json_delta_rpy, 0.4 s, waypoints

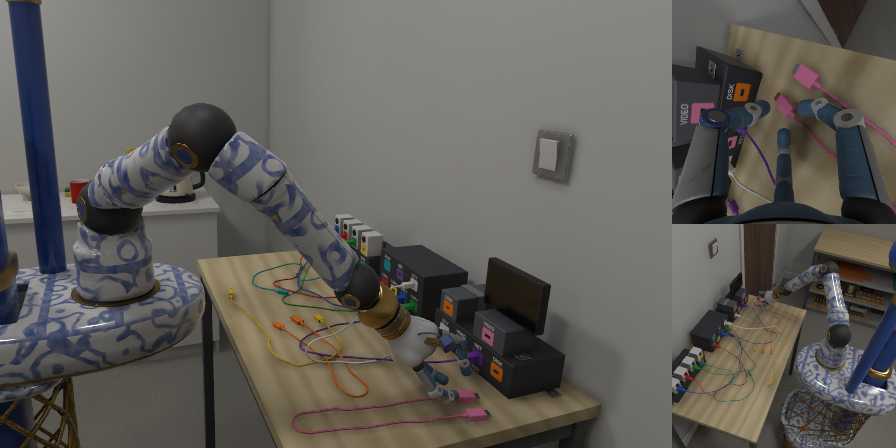R 582 -380 43, 68 -17 -71, -69 16 -70, 37, tips 0 -27 146, 23 13 147, -23 13 147. Base. Camera 59 -1050 547, 38 88 -27, 92 -39 4

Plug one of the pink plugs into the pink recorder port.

{"arm": {"position": {"x": 27.6, "y": 1.1, "z": -21.8}, "rotation": {"roll": -0.2, "pitch": 0.0, "yaw": -2.3}, "thumb": {"thumb_x": 0.0, "thumb_y": 0.8, "thumb_z": -0.1}, "index": {"index_x": -0.8, "index_y": -0.5, "index_z": -0.2}, "middle": {"middle_x": 0.8, "middle_y": -0.6, "middle_z": -0.1}}, "base": {"forward": 0.2, "left": 0.0, "turn_left": 0.0}}
